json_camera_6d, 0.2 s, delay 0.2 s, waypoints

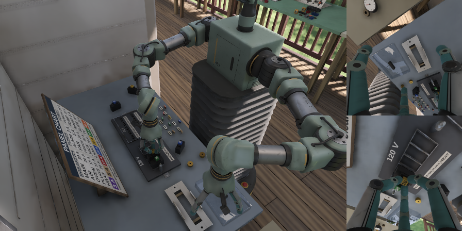R -89 150 1022, 1 80 60, 85 -32 41, 15, tips 0 -14 146, 14 9 146, -14 8 146. L 131 263 740, 1 72 69, -85 37 -38, 142, tips 0 82 147, 71 -41 147, -71 -41 147. Base. Camera 901, -1 -72 -69
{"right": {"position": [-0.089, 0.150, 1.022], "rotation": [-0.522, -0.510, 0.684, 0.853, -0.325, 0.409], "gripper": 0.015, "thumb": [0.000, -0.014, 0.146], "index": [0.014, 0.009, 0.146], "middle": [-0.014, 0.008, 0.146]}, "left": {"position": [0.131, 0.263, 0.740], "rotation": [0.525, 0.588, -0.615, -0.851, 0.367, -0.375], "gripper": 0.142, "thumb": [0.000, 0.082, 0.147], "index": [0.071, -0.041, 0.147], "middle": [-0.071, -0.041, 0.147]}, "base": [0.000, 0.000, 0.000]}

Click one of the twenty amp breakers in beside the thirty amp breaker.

{"right": {"position": [-0.090, 0.155, 1.022], "rotation": [-0.523, -0.561, 0.642, 0.853, -0.352, 0.386], "gripper": 0.001, "thumb": [0.001, -0.010, 0.145], "index": [0.000, 0.004, 0.139], "middle": [-0.001, 0.005, 0.141]}, "left": {"position": [0.131, 0.262, 0.741], "rotation": [0.525, 0.588, -0.616, -0.851, 0.367, -0.375], "gripper": 0.142, "thumb": [0.000, 0.082, 0.147], "index": [0.071, -0.041, 0.147], "middle": [-0.071, -0.041, 0.147]}, "base": [0.000, 0.000, 0.000]}
